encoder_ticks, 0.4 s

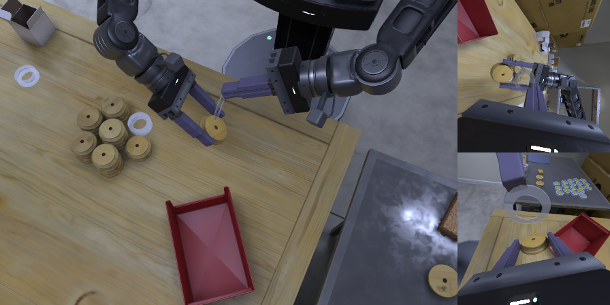R joints 15 52 33 69 2 58 -104, 640 3 224, 4 73 -68, 95 18 25, 68. L joints 11 25 12 95 49 52 -31, 606 29 343, 28 -86 -43, -14 -48 87, 0. Torso joints 540. Camera 936 201 959, -32 -18 -93, -44 90 -2
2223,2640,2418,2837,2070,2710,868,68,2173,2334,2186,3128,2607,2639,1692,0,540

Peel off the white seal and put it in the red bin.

2223,2640,2418,2837,2070,2710,868,58,2173,2335,2187,3128,2608,2640,1691,0,540
